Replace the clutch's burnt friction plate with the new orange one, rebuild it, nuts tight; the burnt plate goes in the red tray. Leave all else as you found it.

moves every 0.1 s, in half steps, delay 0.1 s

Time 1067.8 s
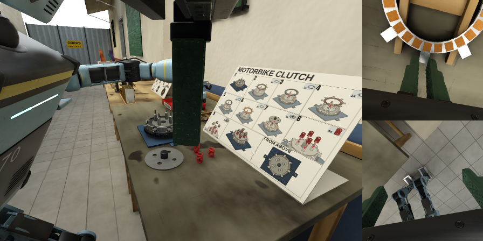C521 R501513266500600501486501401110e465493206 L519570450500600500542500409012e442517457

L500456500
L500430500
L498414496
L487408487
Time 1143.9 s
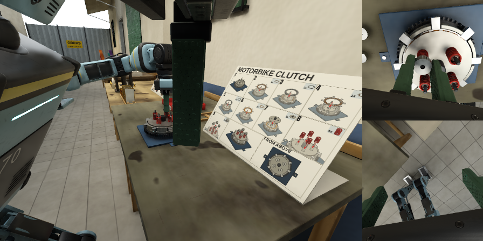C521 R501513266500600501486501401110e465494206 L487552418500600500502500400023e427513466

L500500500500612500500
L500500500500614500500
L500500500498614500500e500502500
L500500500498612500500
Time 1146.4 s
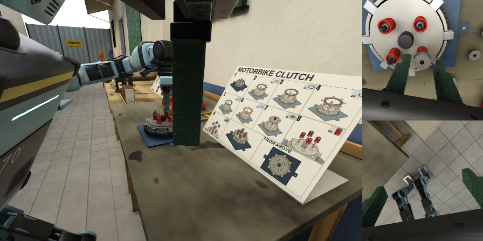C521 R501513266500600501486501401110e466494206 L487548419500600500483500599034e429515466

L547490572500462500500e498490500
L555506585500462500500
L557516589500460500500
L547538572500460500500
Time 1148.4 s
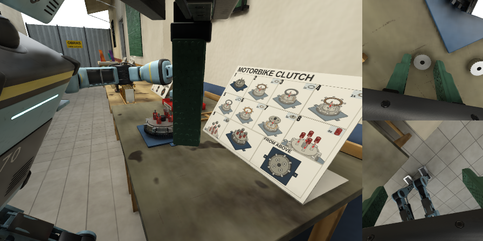C521 R501513266500600501486501401110e465494206 L503570445500600500404500527034e429523466

hold
hold
L500500500500500500476
hold
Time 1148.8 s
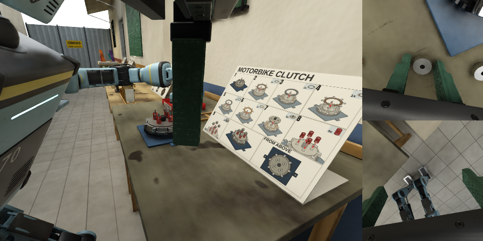C521 R501513266500600501486501401110e465494206 L503573445500600500404500527034e429523466

hold
hold
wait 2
L500478500500484500500
L500454500500470500500e504476500
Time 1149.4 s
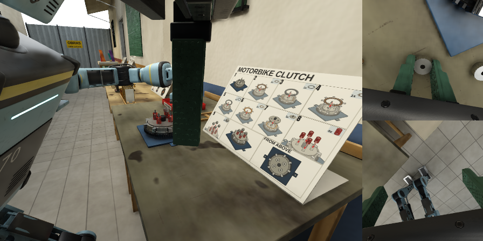C521 R501513266500600501486501401110e465494206 L503573445500600500404500527023e429523466

L502426498500464500500
L500410498500462500500
L495402488500462500500
L485408473500462502500
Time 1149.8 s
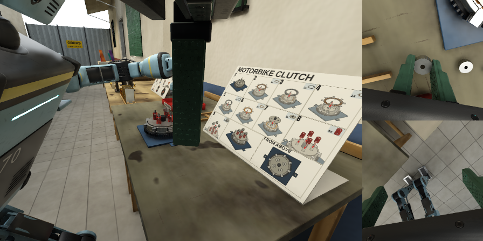C521 R501513266500600501486501401110e466494206 L503558444500600500400500502023e430518465

L470434445500462502500
L458466422500462500500e494478503
Re500500500 L451488410500462500500e490472503
L449496409500462500500e498478498
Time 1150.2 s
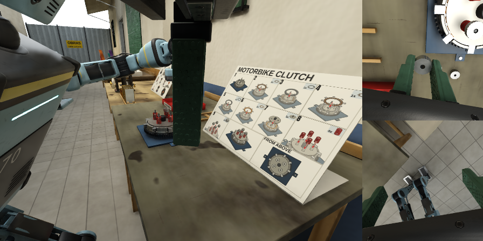C521 R501513266500600501486501401110e466494206 L498544433500600500404500474023e430512465

L448500407500462502500e506488495
L448502405498462502500e513488491
L453504410498462500500
L458508424498462500500
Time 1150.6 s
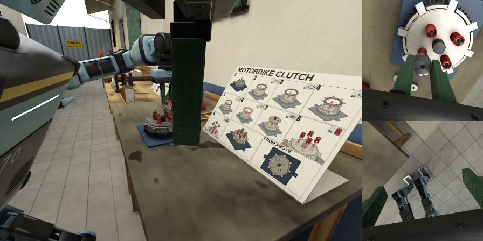C521 R501513266500600501486501401110e465494206 L487543414500600501415501447023e431508464

L473518452498462502500
L490526479498458502500
L497522494500432500500
L500510498500404500500e496490500
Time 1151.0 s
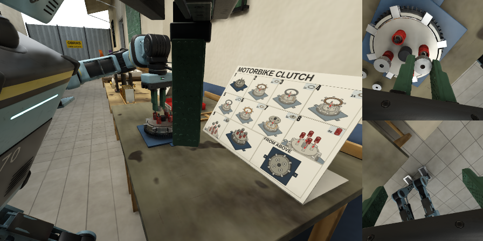C521 R501513266500600501486501401110e465494206 L481547403500600500434500425023e434508462

L500500500500390500500
L500498500500388500500
L500500500502388500500
L500500500502388500500e498486498
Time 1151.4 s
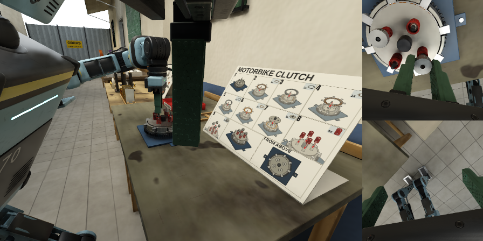C521 R501513266500600501486501401110e465494206 L481548402500600500504500400023e433506462

L500500500500388500500
L500500500500388500500
L500500500500388500500
L500500500500388500500e496484498
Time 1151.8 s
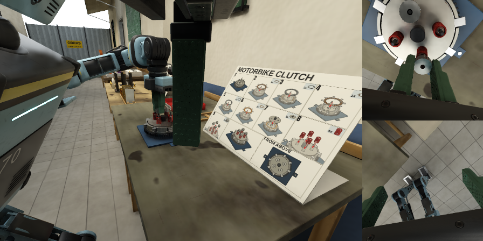C521 R501513266500600501486501401110e466494206 L481548402500600500577500436023e432504462

L500500500502388500500
L500498500502396500500
L500500500500434500500
hold
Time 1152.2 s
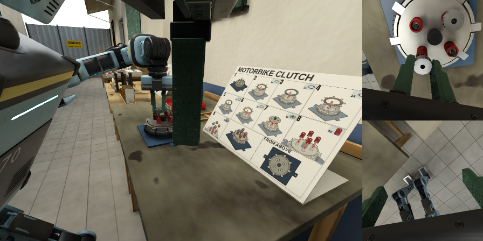C521 R501513266500600501486501401110e465494206 L481548402500600500599500512023e432502462

L500500500500496500500
hold
hold
hold
L498504502
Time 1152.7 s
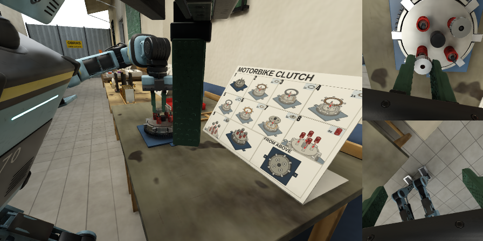C521 R501513266500600501486501401110e465494206 L481548402500600500597500523023e432502462

L498508502
L498510500
L500510500
L500510500
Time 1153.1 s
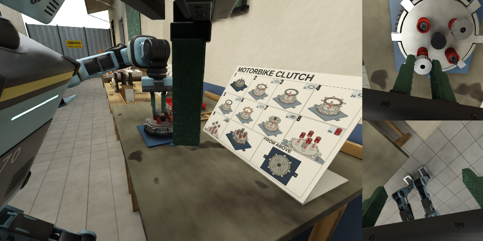C521 R501513266500600501486501401110e465494206 L481549402500600500597500523023e431502462

L500508500
L500506500
hold
hold
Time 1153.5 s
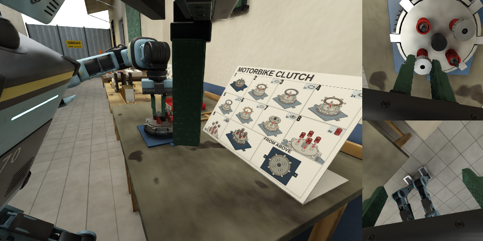C521 R501513266500600501486501401110e465494206 L481551402500600500597500523023e432503462

L500502500500546500500
L500502500500592500500e500506502
L500502500500612500500
L500502500500614500500
